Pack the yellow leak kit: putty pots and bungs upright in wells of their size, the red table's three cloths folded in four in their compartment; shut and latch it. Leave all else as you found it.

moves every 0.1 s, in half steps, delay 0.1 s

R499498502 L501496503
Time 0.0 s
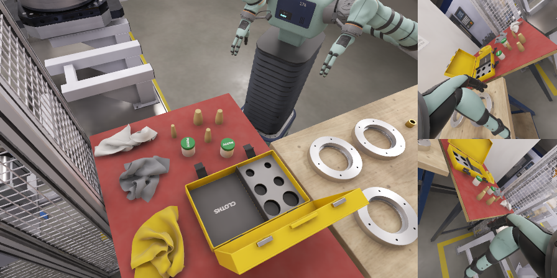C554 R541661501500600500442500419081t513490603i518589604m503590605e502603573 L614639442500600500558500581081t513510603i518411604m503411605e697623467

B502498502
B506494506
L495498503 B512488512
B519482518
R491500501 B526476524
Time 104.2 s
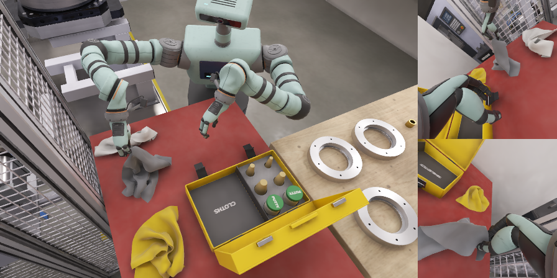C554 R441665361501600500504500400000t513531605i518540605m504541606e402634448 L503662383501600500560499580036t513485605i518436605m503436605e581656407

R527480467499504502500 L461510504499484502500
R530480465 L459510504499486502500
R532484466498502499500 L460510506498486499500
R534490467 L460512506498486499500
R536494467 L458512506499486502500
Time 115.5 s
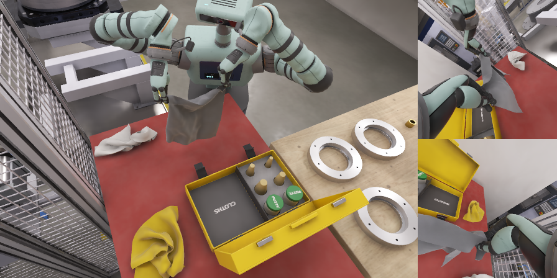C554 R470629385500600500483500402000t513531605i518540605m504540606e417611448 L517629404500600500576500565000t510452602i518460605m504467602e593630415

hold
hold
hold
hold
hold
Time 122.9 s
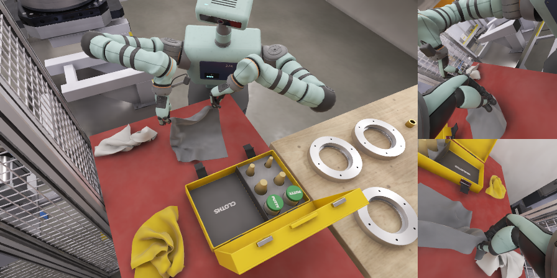C554 R467671400503598518483518403000t513531605i518540605m504540606e403627451 L513671421500600500600500509000t510452601i518461604m504467602e604651412

R490518524506498500500 L495518522
R489520528506498500500 L495520523500502500500
R491522529507498498500 L495520523
R491520529509498499500 L494520525
R489520528508498501500 L494520525500502500500
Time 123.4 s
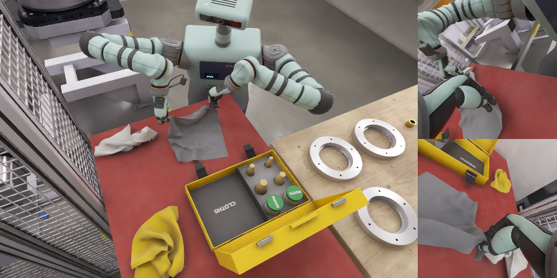C554 R464677407504597524486525404000t513531605i518540605m504540606e399630455 L511677427500600500600500507000t510452601i518462604m504467602e603654411

R489522528506498500500 L497520524
R491520529507498498500 L497520524
R491520529509498499500 L494520525500502500500
R491520529508498501500 L494520525
R491520529506498500500 L495520523
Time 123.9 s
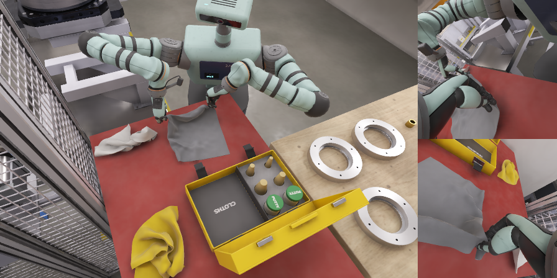C554 R461684414504595531488531406000t513531605i518540605m504540606e396633460 L510683433501600500600499506000t510452601i518462604m504467602e600656410

R492520531507498498500 L497520524
R492518531507500498500 L497520524
R493514527 L497518522
R497510522504500501500 L500514519
R499508516 L501508515
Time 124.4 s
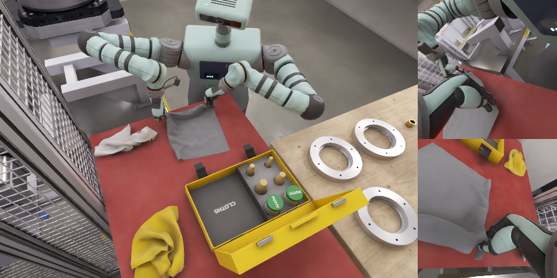C554 R458689422505593536489536407000t513531605i518540605m504540606e393634465 L508689439501600500600499506000t510452601i518462604m504467602e597659409

R498504512 L501506511
R499500508
hold
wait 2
Rt503527487i497484492m500492495 Lt505485492i498513493m500502499
Rt501511495i499499499m499504499 Lt503502500i500498500m499489503
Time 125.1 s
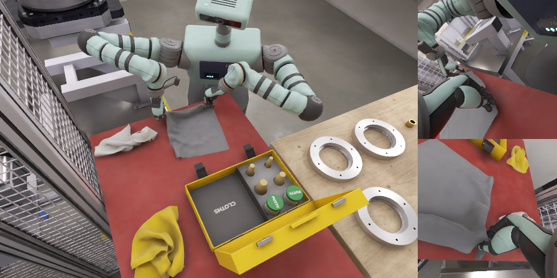C554 R458691424505593537488537408000t513531605i518540605m504540606e393635466 L508690440501600500600499506000t510452601i518462604m504467602e596660409

Rt500491499i500517501m500519501 Lt503521504i501482502m499476506
Rt500481500i500523501m500525501 Lt501535503i500475501m500469505
Rt501477500i499523499m501522499 Lt502539503i500472501m499471505
Rt500485500m501512499 Lt503544505i499470502
Rt500494500i499506499m501504499 Lt503550506i499467503
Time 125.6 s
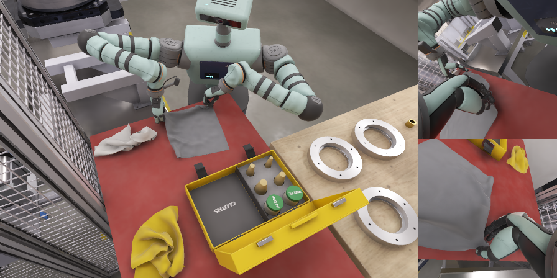C554 R458691424505593537488537408035t512515605i518563606m503564605e393635466 L508690440501600500600499506000t511452595i518458600m504463594e596660409

Ri500501500 Lt503554507i499461503m499475511
Rt500501500 Lt504556507i498456502
Lt504558507i497452502m499475511
Lt510556508i496451501
Lt511560507i497450501
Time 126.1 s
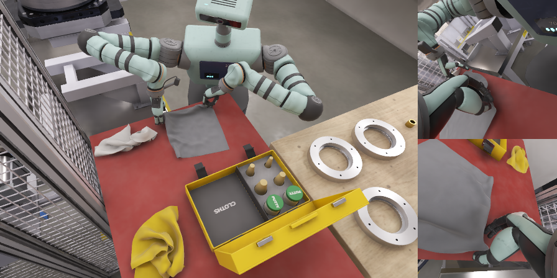C554 R458691424505593537488537408040t513513604i518566605m503566605e393635466 L508690440501600500600499506000t511452594i518456599m504461594e596660409

Lt512562506i496449500
Lt514563506i495449499
Lt516562505i495447498
Lt517560506i494446498
Lt517561505
Lt519561505i493446497
Lt520560504
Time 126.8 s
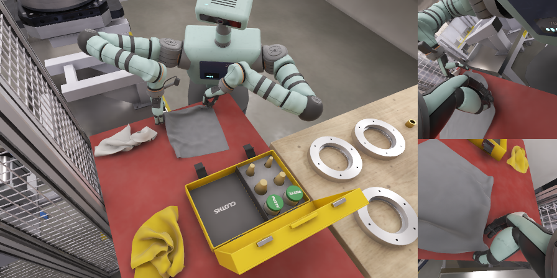C554 R458691424505593537488537408040t513513604i518566605m503566605e393635466 L508690440501600500600499506000t511451596i517455602m504459595e596660409

Lt519559505i492446496
Lm499478509
hold
Li492447495
Lt518559504
Lt518560504m499481508
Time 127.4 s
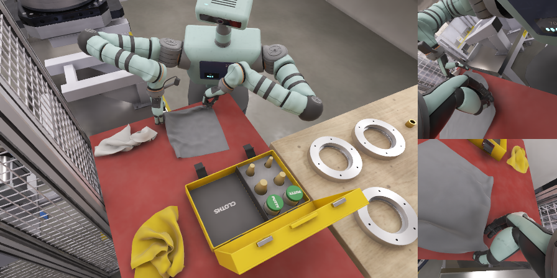C554 R458691424505593537488537408040t513513604i518566605m503566605e393635466 L508690440501600500600499506000t511451596i517454603m504458595e596660409

Lt517561504i491447495
hold
Lt496504499i502512502m500490503
Lt489484502i506525506
Lt489481502i506526505
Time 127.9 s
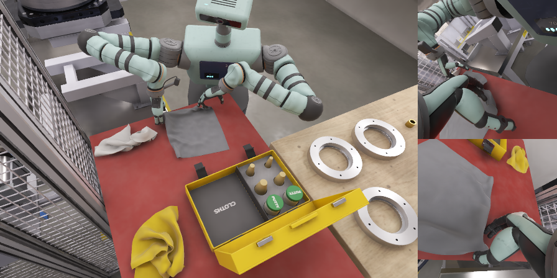C554 R458691424505593537488537408040t513513604i518566605m503566605e393635466 L508690440501600500600499506060t521500604i513418604m502436605e596660409

Lt494488500i504516501m501498500
Lt496494500i503508500m501499500
hold
hold
hold
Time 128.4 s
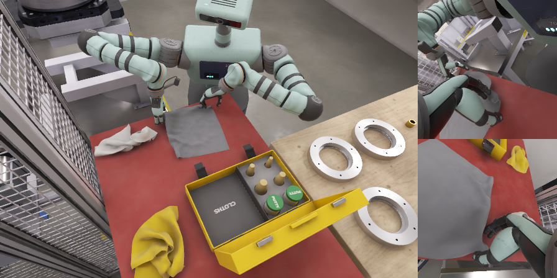C554 R458691424505593537488537408040t513513604i518566605m503566605e393635466 L508690440501600500600499506040t513487605i518434605m504434605e596660409

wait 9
R501492503 L501492503
R503478505e498492499 L501478504e513454512
R503458505498500499500e498482499 L503460505497502501500e521412526
R503446505e500472500 L502448507e521402532
R503448505e501474498 L503448505500500500500e518414529
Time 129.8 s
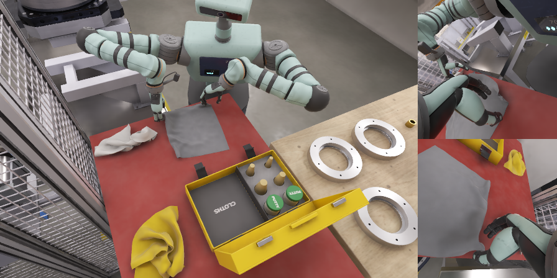C554 R458683424505593536489536408040t513513604i518566605m503566605e392631466 L508683441500600499600500505040t513487605i518434605m504434605e599643413

R502456501e501478496 L502454501e515428526
R501466498e501480496 L501464496e512442523
R501480496502500501500e502482494 L501478496502500501500e510456520
Re502496494 Le507478511
L502498501
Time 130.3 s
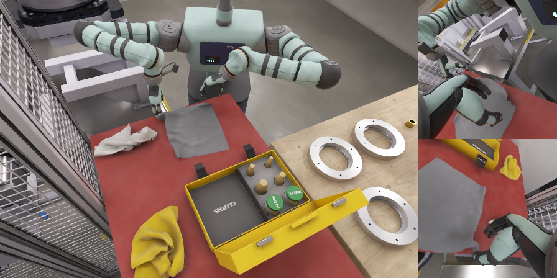C554 R458675424505593537488538408040t513513604i518566605m503566605e393626466 L508675440500600500600500505040t513487605i518434605m504434605e602628419

hold
hold
R501496503
R501494503 L503496503500498500500t500501500
R499490497497500497500 L503496499500492500500t500495500i500504500m500502500
